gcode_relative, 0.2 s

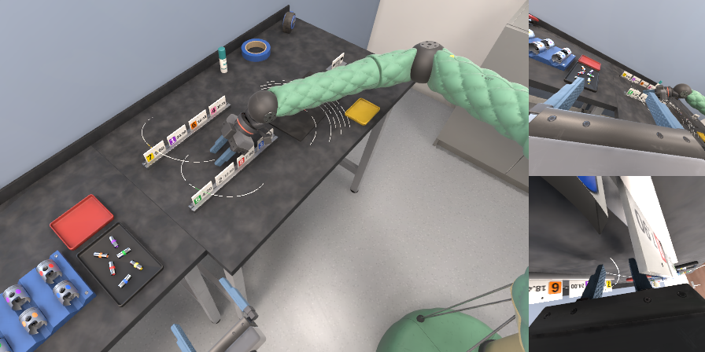R 908 -410 27, 63 35 -70, -48 88 0, 42. L 817 48 160, 74 -67 -7, -63 -72 29, 110. Camera 675 193 826, 9 -56 -82, -99 -14 -1

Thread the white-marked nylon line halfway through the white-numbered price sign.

T1 G91 G1 X0.0 Y0.6 Z0.0 A0.0 B0.0 C0.0 S43.9
T2 G91 G1 X0.0 Y0.2 Z0.0
